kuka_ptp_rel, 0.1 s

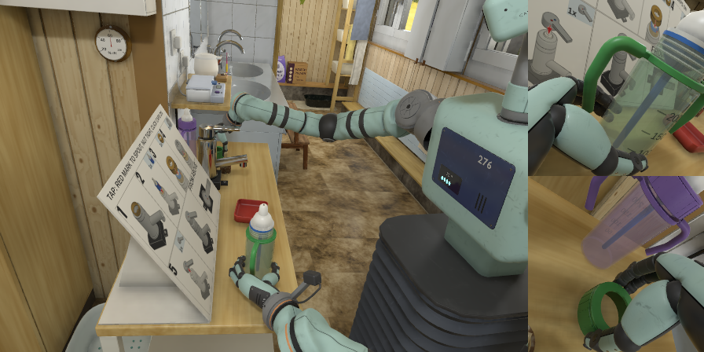R joints 34 58 -2 76 61 -88 61, 568 -553 37, 0 0 -100, 81 -59 0, 49, tips 13 8 105, 18 69 105, 3 70 105. L joints 33 27 -28 91 106 -45 33, 503 -3 39, -28 -93 -24, -96 29 0, 51, tips 13 -9 105, 18 -73 105, 3 -73 106. Torso joints 230. Base. Camera 609 488 521, -18 -86 -48, -98 16 7

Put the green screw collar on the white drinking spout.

R: PTP_REL {A1 -0.80, A2 2.10, A3 1.77, A4 2.66, A5 4.45, A6 -1.67, A7 -2.77}
R: GRIP(34.8)
L: GRIP(36.9)
